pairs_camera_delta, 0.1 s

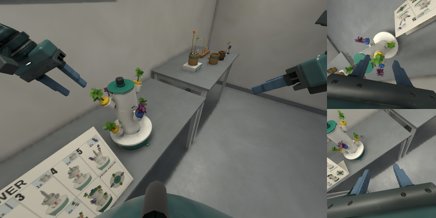R 276 -62 347, -35 18 92, 86 -33 39, 58. L -276 -67 391, 37 53 77, -91 36 19, 58. Base. Camera 625, 0 -75 -66

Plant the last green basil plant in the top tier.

R: position x=+0 y=+0 z=+0 | L: position x=-2 y=+3 z=-6 rotation rx=-3.9 ry=-3.7 rz=-7.9 | base forward=+0 left=+0 turn_left=+0.0
